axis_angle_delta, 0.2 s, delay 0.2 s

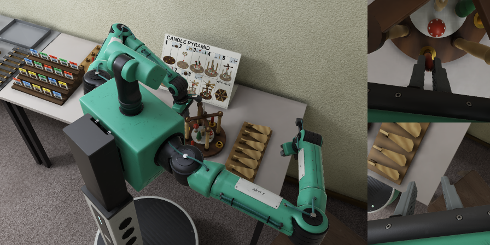R 526 -381 214, 21 35 -91, 85 -52 0, 40. L 421 114 95, 5 -20 -98, -96 -27 0, 12. Base. Camera -389 -718 1473, 44 46 -77, 72 -70 -1

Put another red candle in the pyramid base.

right position: 0.0 0.0 0.0; rotation: -1.00 0.01 0.01 0.1
left position: -0.1 0.0 -1.6; rotation: 0.80 0.47 -0.38 0.1; gripper: 0.0
base: 0.0 0.0 0.0
